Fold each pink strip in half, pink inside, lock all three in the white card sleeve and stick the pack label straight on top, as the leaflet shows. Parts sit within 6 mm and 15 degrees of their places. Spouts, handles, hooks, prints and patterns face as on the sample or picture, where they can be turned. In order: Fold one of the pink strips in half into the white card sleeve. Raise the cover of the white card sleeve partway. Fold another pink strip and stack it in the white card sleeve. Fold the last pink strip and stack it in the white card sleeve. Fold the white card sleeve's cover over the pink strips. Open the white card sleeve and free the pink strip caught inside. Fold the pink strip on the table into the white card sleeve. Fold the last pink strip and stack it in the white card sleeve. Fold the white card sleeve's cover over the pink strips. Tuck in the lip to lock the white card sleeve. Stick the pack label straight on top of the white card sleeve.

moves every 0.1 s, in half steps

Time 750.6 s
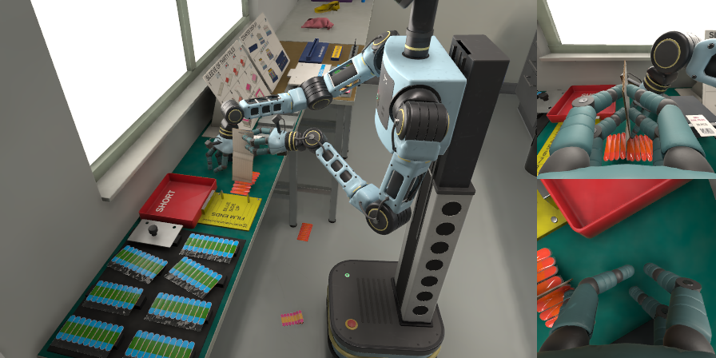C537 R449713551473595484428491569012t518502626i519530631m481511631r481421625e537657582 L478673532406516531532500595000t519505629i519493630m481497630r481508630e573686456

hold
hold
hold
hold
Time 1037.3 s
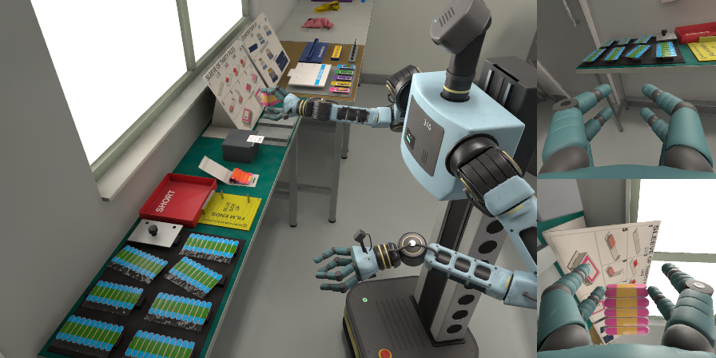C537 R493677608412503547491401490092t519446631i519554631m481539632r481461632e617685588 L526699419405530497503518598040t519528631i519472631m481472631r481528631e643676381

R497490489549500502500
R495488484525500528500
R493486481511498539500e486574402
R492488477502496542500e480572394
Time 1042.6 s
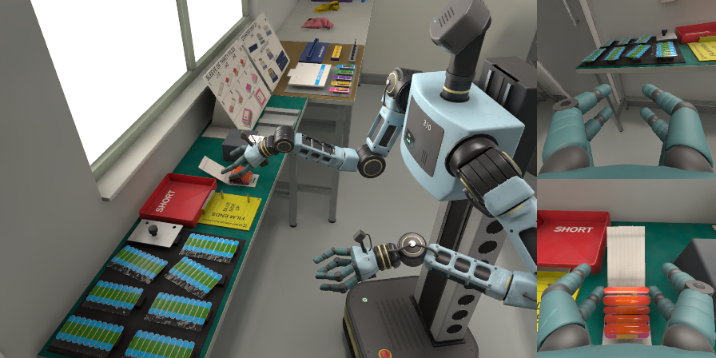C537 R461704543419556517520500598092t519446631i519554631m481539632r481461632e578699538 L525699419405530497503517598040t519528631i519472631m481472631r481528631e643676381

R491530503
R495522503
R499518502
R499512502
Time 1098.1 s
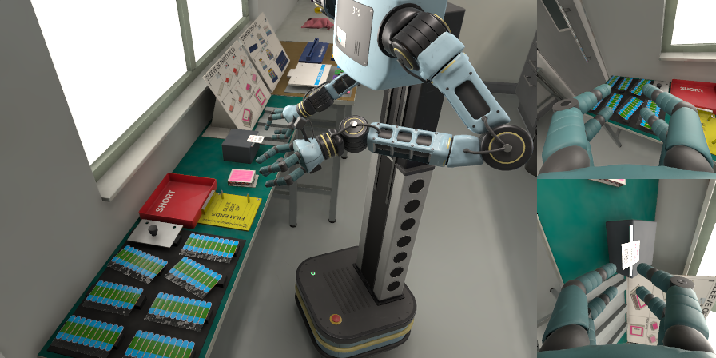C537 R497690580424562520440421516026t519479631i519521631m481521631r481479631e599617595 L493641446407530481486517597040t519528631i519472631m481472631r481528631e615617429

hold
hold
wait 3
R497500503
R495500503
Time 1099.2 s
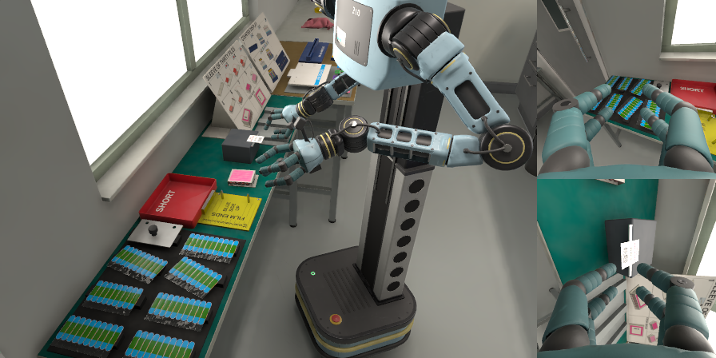C537 R497690580424562520440421516026t519479631i519521631m481521631r481479631e599617594 L493641447407530481486517597040t519528631i519472631m481472631r481528631e615617429

R485532502504500520500
R472544502507500525500
R463544503507500525500
R458532506505500518500
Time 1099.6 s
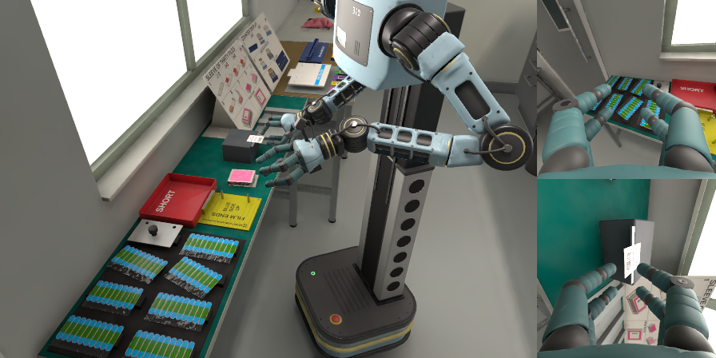C537 R492697581416550523452413513026t519479631i519521631m481521631r481479631e594622592 L493641446407530481486517597040t519528631i519472631m481472631r481528631e615617429

R464518508
R475508507
hold
hold
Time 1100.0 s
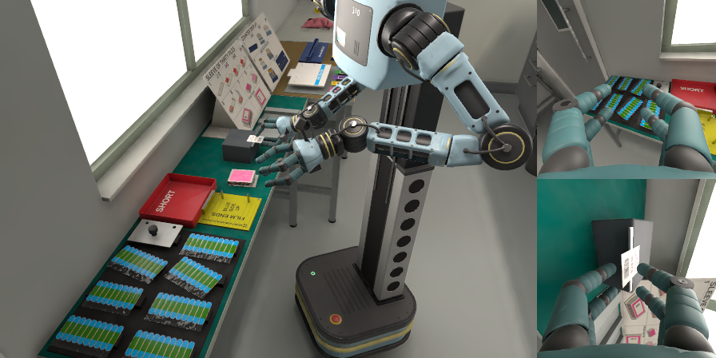C537 R488698582415547523455412513026t519479631i519521631m481521631r481479631e590626593 L493641447407530481486517597040t519528631i519472631m481472631r481528631e615617429

hold
hold
Rt500506500i500495500m500495500r500505500
hold
Rt500506500r500506500
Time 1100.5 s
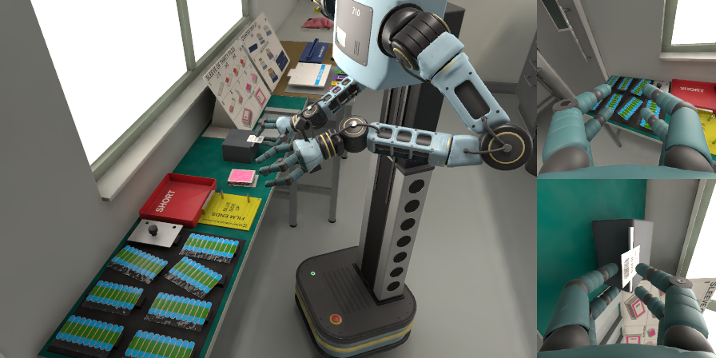C537 R488698582415547523454412513019t519483631i519519631m481519631r481482631e590626593 L493641447407530481486517597040t519528631i519472631m481472631r481528631e615617429

Rt500506500i500495500m500495500r500506500
Rt500506500i500495500m500495500r500505500
Rt500506500r500506500
Rt500506500i500495500m500495500r500506500
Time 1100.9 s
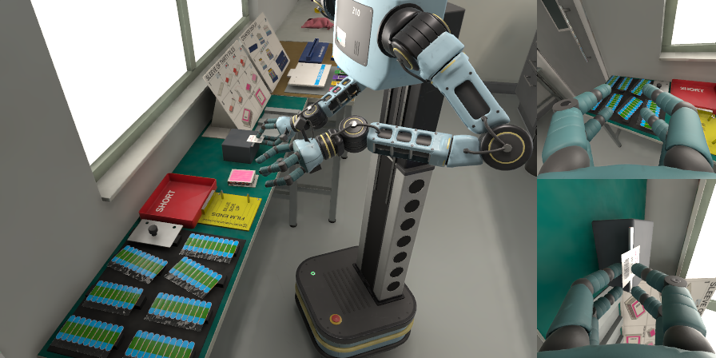C537 R488698582415547523454412513009t519489631i519514631m481514631r481487631e590626593 L493641446407530481486517597040t519528631i519472631m481472631r481528631e615617429

Rt500506500i500495500m500495500r500506500
Ri500495500m500495500r500506500
Ri500495500m500495500r500505500
Ri500500499m500495500
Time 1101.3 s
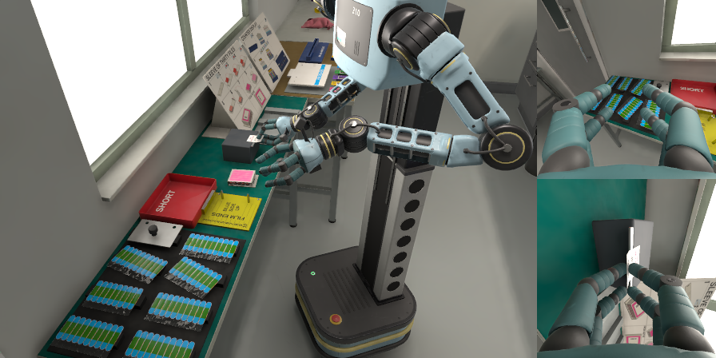C537 R488698582415547523454412513000t519495632i519510631m481509631r481494631e590626593 L493641446407530481486517597040t519528631i519472631m481472631r481528631e615617429

Rt500503499i500496499m500497499r500503499
Rt500508496i500489495m500491495r500510494
Rt500512493i500482491m500484491r500517490
Rt500514493i500480490m500482490r500519489
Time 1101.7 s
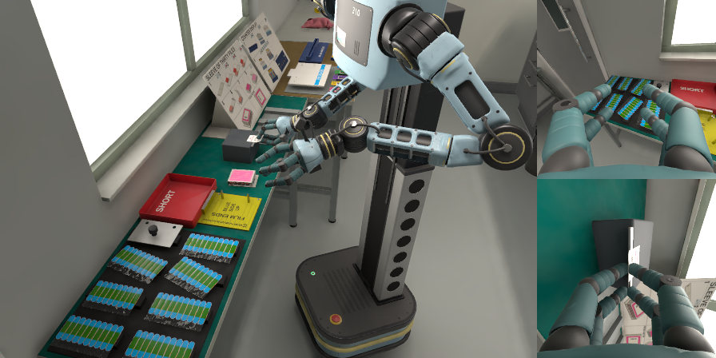C537 R488698582415547523454412513000t519496631i519509631m481507630r481495631e590626593 L493641447407530481486517597040t519528631i519472631m481472631r481528631e615617429

hold
Rt500512494
hold
R502498501
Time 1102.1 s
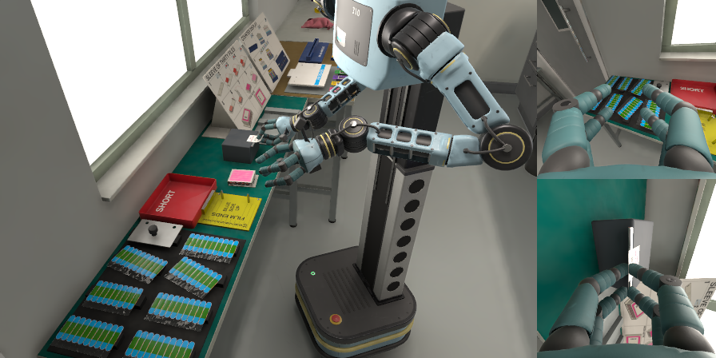C537 R488698582415547523454412513000t519497631i519509631m481506630r481496630e590626592 L493641447407530481486517597040t519528631i519472631m481472631r481528631e615617429

R502488501
R506476500
R518458497
R529450494
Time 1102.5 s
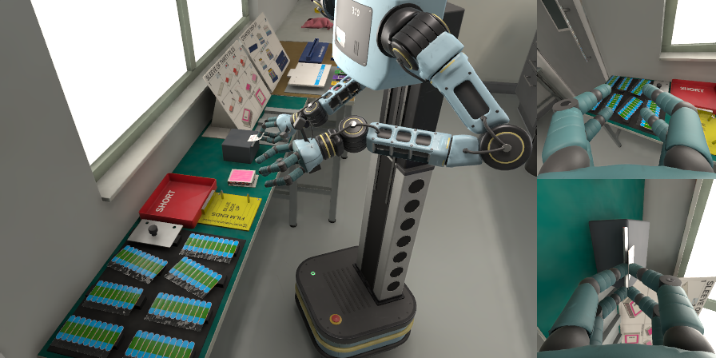C537 R489695581415548523454412513000t519497631i519508631m481506630r481496630e593624592 L493641447407530481486517597040t519528631i519472631m481472631r481528631e615617429

R531454493
R527466494
R516480496
hold
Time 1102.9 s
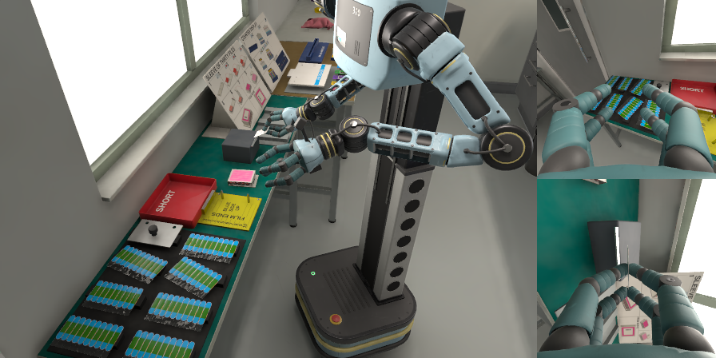C537 R493689580415548523454412513000t519497631i519508631m481506630r481496630e597619592 L493641446407530481486517597040t519528631i519472631m481472631r481528631e615617429

hold
hold
R491500489501498498500t500509496i500485493m500487494r500514493
R483502474501496496500t500503499i500495498m500495498r500505498
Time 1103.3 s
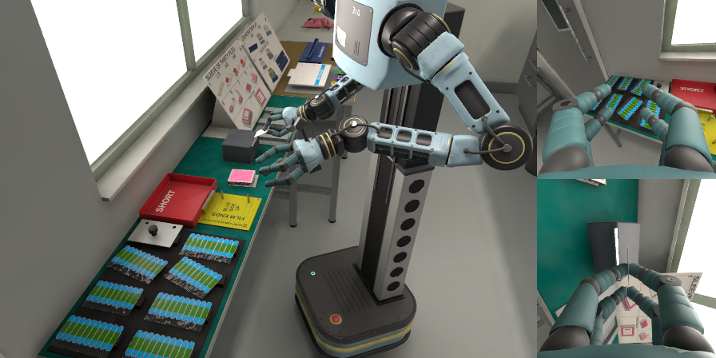C537 R493688579415548523454412512000t519497631i519508631m481507630r481496631e598619592 L493641447407530481486517597040t519528631i519472631m481472631r481528631e615617429

R470500449502496492500t500499500i500501500m500501500r500499500
R456502430502494488500t500497500i500503500m500503500r500497500e472536462
R447502413502492486500t500495500i500505500m500505500r500495500e460546461
R440504402501492484500t500487500i500510500m500507500r500491500e440558478
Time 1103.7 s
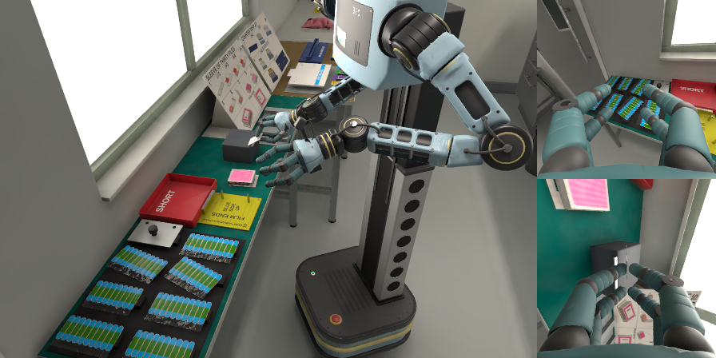C537 R487689569417552522449414510000t519494631i519511631m481509631r481493631e594624586 L493641446407530481486517597040t519528631i519472631m481472631r481528631e615617429

R437510397501490482500t500486500i500506500e422566487
R439518400504490480500t500487499i500503500r500493500e415564483
R446528408503490482500t500491499e411558483
R453534421503492484500m500501500e419546477
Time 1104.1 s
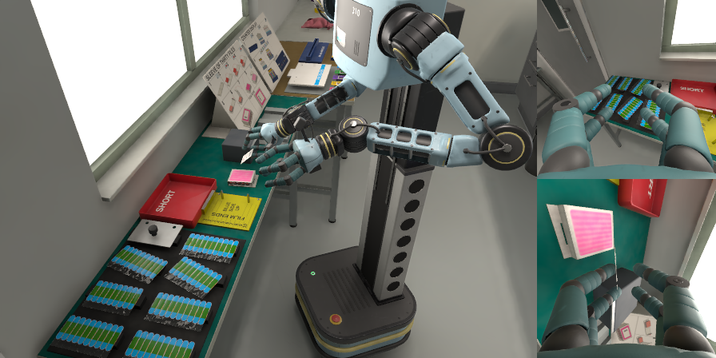C537 R476692551422560519440420505022t519479630i519517631m481515631r481484631e580635583 L493641446407530481486517597040t519528631i519472631m481472631r481528631e615617429

R466530441502494488500t500498500m500501500
R476522461500494492500t500501500
R487512481t500503501
R496506493499498498500t500504501
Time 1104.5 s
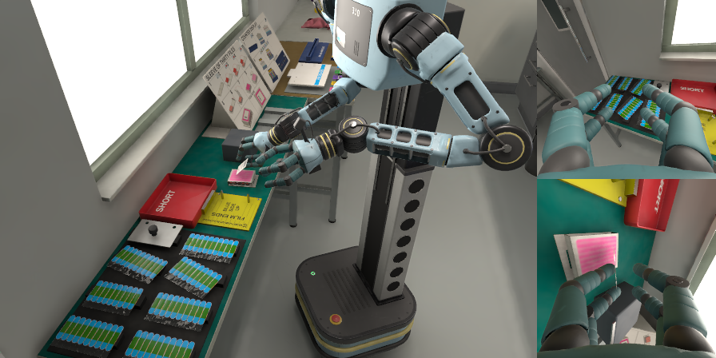C537 R472696544425563517436423502021t519479631i519516631m481516631r481484631e572639579 L493641446407530481486517597040t519528631i519472631m481472631r481528631e615617429

Rt500504501
Rt500504500
Rt500503500
Rt499503500
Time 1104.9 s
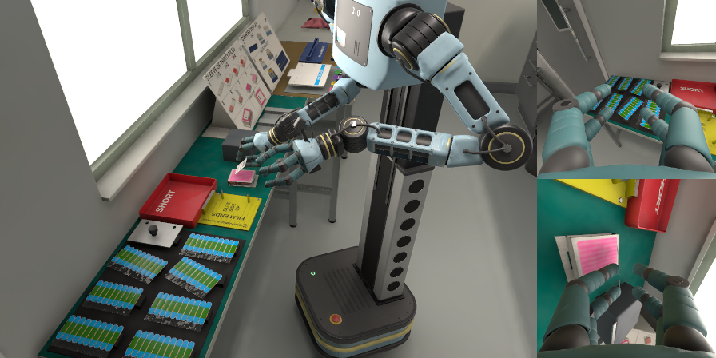C537 R472696544425564517436423503017t519483631i519516631m481516631r481484631e572639579 L493641446407530481486517597040t519528631i519472631m481472631r481528631e615617429

hold
hold
R501500502
hold
Rt501500500
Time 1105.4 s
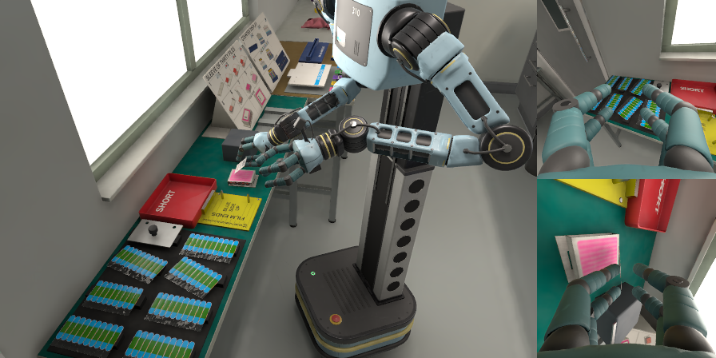C537 R472696544425564517436423503015t518485631i519516631m481516631r481484631e572639579 L493641446407530481486517597040t519528631i519472631m481472631r481528631e615617429

R501500502
Rt501499500
hold
hold
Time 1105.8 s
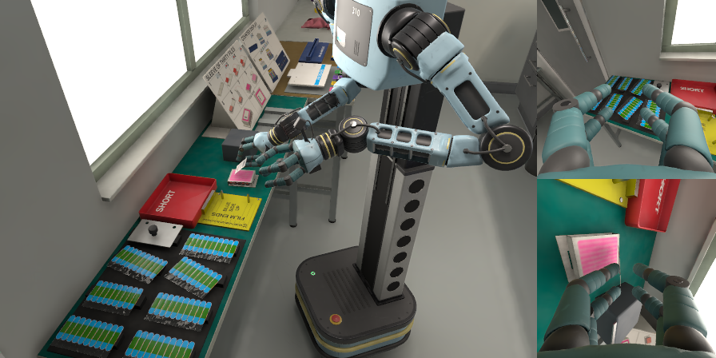C537 R472696544425564517436423503016t519484631i519516631m481516631r481484631e572639579 L493641446407530481486517597040t519528631i519472631m481472631r481528631e615617429

hold
R497516503499500491500
R493530504498502480500
R491540503495504469500
R493542502495504463500e459514490
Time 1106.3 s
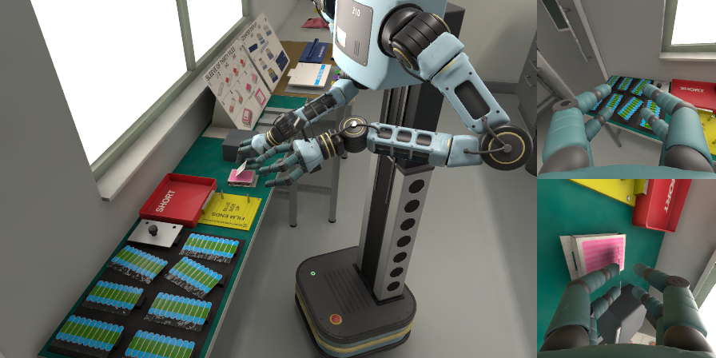C537 R472700544431570517429429504016t519484631i519516631m481516631r481484631e569640577 L493641446407530481486517597040t519528631i519472631m481472631r481528631e615617429

R498534501492504458500e452516500
R499526502493504456500e448516499
R498516501493504454500
R496510501493504454500
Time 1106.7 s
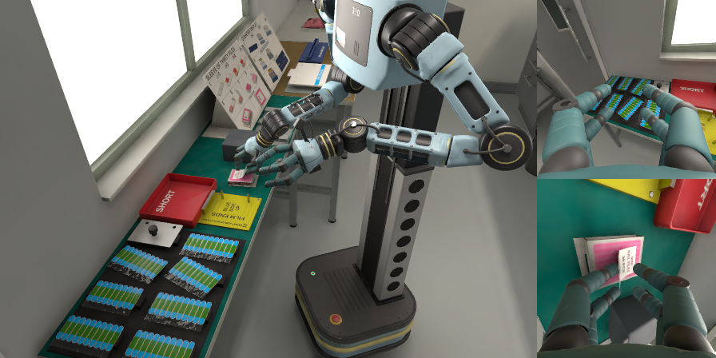C537 R471706545450585516415449509016t519484631i519516631m481516631r481484631e561642577 L493641446407530481486517597040t519528631i519472631m481472631r481528631e615617429

R496506499491502453500
R496506501491504453500t499500500
R496506501491504453500e431506481
R494504500493504454500e421506491
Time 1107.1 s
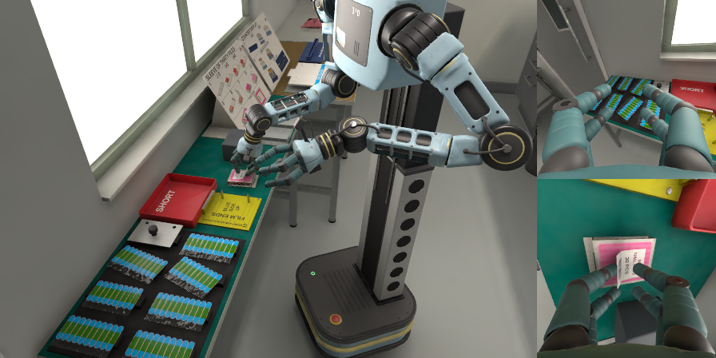C537 R471707544475596512404474512016t518484631i519516631m481516631r481484631e552643572 L493641446407530481486517597040t519528631i519472631m481472631r481528631e615617429

R493504502493504454500
R493502504493504454500
R494502505493504454500
R495504503494504458500t501499500
